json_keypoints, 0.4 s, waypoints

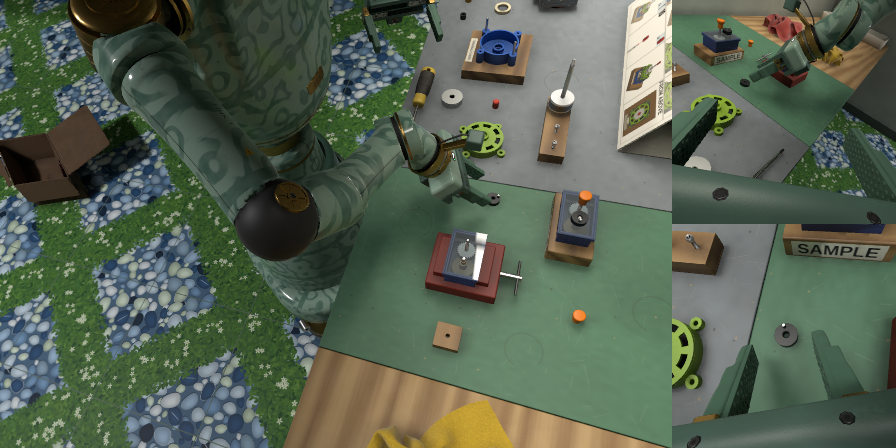R 484 -55 51, 57 31 -76, 47 -88 0, 48. L 274 151 161, 57 -79 -23, -79 -61 10, 110. Base. Camera 577 -579 798, -34 41 -84, 89 42 -16
{"right": {"points": [416.0, -92.2, 142.5, 468.3, -25.3, 51.1, 500.2, -85.4, 50.8]}, "left": {"points": [205.4, 245.0, 189.3, 223.1, 111.4, 167.9, 325.6, 190.2, 154.9]}, "base": [0.0, 0.0, 0.000]}

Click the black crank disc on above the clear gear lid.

{"right": {"points": [441.7, -80.6, 108.0, 492.8, -12.9, 16.5, 525.8, -72.4, 16.2]}, "left": {"points": [205.4, 245.0, 189.5, 223.1, 111.4, 168.2, 325.6, 190.2, 155.2]}, "base": [0.2, 0.0, 0.000]}
